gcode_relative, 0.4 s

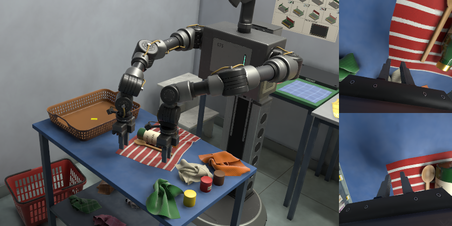R 659 -139 41, 0 1 -100, -96 -29 0, 26. L 596 56 46, -1 0 -100, -96 -29 0, 26. Base. Camera 1591 918 947, -67 -58 -47, -68 73 7

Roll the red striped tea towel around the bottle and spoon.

T1 G91 G1 X-3.2 Y9.7 Z-19.7
T2 G91 G1 X0.5 Y-0.1 Z-23.2 A-0.1 B-0.4 C0.0 S25.9
